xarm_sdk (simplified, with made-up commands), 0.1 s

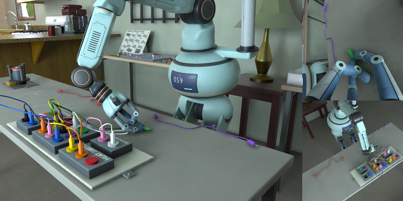R 404 98 726, -44 62 -64, 37 -52 -76, 22, tips 0 28 102, 13 5 146, -13 5 146. Base. Camera 977 730 1068, -67 -68 -28, -71 70 -1
arm.set_servo_cartesian([404.4, 98.3, 725.9, -130.1, -0.2, 35.4])
arm.set_gripper_position(129)
arm.move_thumb(0.0, 28.1, 102.2)
arm.move_index(13.1, 5.5, 145.8)
arm.move_middle(-13.0, 5.3, 145.8)
base.move(0.0, 0.0, 0.0)

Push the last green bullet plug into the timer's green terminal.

arm.set_servo_cartesian([404.3, 98.4, 724.8, -130.1, -0.1, 35.4])
arm.set_gripper_position(150)
arm.move_thumb(0.0, 28.1, 101.9)
arm.move_index(8.6, 8.5, 146.9)
arm.move_middle(-8.5, 9.9, 145.4)
base.move(-0.2, -0.1, 0.0)
